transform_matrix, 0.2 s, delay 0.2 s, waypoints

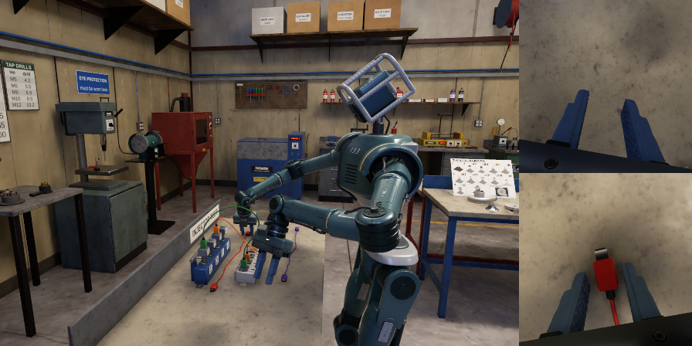R 525 -342 17, -7 -38 -92, -99 16 1, 35. L 426 344 153, 25 28 -93, 75 -66 0, 35. Base. Camera 401 1220 628, 4 -98 -20, -100 -4 0
right matrix: -0.148 -0.987 -0.068 0.525 -0.911 0.163 -0.379 -0.342 0.385 0.006 -0.923 0.017; gripper: 0.035
left matrix: 0.607 0.754 0.249 0.426 0.701 -0.656 0.280 0.344 0.374 0.005 -0.927 0.153; gripper: 0.035
base: 0.000 0.000 0.000

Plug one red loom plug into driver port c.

right matrix: -0.149 -0.986 -0.069 0.525 -0.914 0.164 -0.371 -0.342 0.377 0.008 -0.926 0.018; gripper: 0.000
left matrix: 0.605 0.758 0.243 0.426 0.705 -0.652 0.278 0.344 0.370 0.003 -0.929 0.152
